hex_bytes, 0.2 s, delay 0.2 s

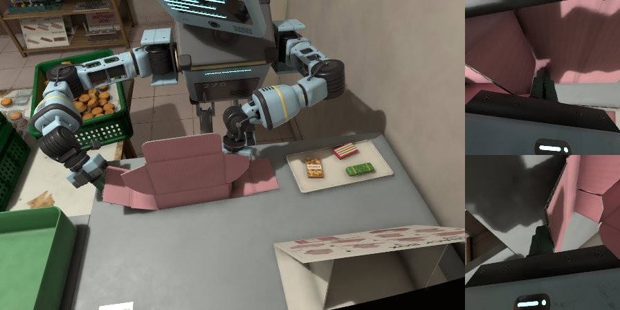R -390 762 500, 52 80 -30, 85 -50 15, 0. L -21 788 555, -8 90 -42, 98 0 -18, 3. Base. Camera 808, -2 76 65, 100 2 0

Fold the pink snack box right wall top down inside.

7CB94A796800800800862800800800800800800F58800800800
